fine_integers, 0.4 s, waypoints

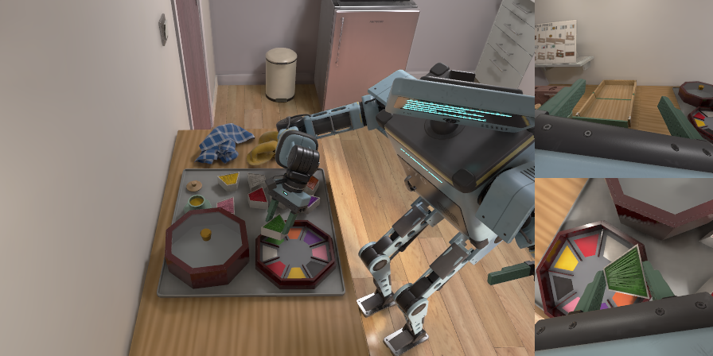R 576 -98 89, 43 15 -89, 32 -95 0, 56. L 430 453 388, 97 -25 -7, -26 -92 -30, 110. Base. Camera 954 577 970, -34 -66 -67, -89 45 0
57627,-9839,8897,-29438,-4835,-7087,5557,42982,45291,38759,-21852,6211,-21175,11000,0,0,0

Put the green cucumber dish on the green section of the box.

57719,-10149,6754,-29421,-4893,-7087,5063,42981,45291,38760,-21852,6211,-21176,11000,-17,-7,0
